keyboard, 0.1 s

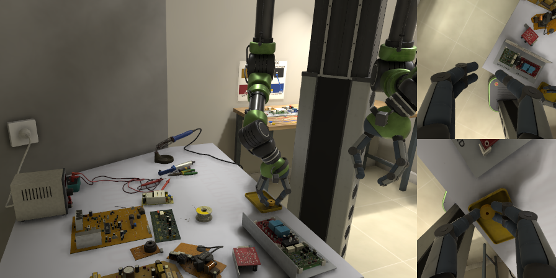R 218 514 926, 1 100 0, -100 1 6, 17, tips 0 -18 145, 12 16 146, -12 16 146. L 363 285 633, -24 93 -28, -71 3 71, 30, tips 0 24 145, 12 -23 147, -12 -23 147. Base. Camera 543, 1 31 95, 100 -2 0

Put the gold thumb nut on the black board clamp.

R> r10 s4 x15
